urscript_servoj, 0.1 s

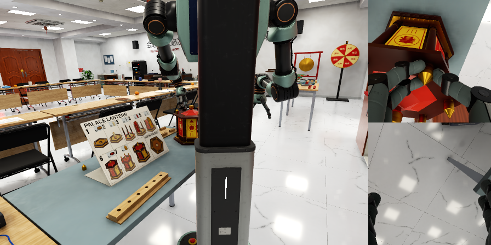R joints 7 14 93 14 -100 -89, 450 -321 909, 0 0 -100, 0 100 0, 126, tips 0 -75 146, 12 74 147, -12 74 147. L joints 49 -4 36 11 -96 153, 589 140 952, -21 -23 -95, 86 -51 -7, 7, tips 0 11 143, 12 -14 145, -12 -13 146. Torso joints 872. Base. Camera -810 134 1249, 96 1 -28, 0 -100 -3
servoj([0.1176, 0.2499, 1.6275, 0.2526, -1.7442, -1.5565]) # right
rq_move(0) # right
set_thumb([0.000, -0.075, 0.146]) # right
set_index([0.012, 0.074, 0.147]) # right
set_middle([-0.012, 0.074, 0.147]) # right
servoj([0.8494, -0.0708, 0.6231, 0.1994, -1.6748, 2.6767]) # left
rq_move(241) # left
set_thumb([0.000, 0.011, 0.143]) # left
set_index([0.012, -0.014, 0.145]) # left
set_middle([-0.012, -0.013, 0.146]) # left
set_torso([0.872])
set_base([0.000, 0.000, 0.0000])

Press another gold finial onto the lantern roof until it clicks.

servoj([0.1219, 0.2486, 1.6284, 0.2507, -1.7507, -1.5565]) # right
servoj([0.8006, -0.0685, 0.7061, 0.2047, -1.7043, 2.6781]) # left
rq_move(255) # left
set_thumb([0.000, -0.025, 0.118]) # left
set_index([0.012, 0.020, 0.128]) # left
set_middle([-0.012, 0.019, 0.128]) # left
set_torso([0.871])
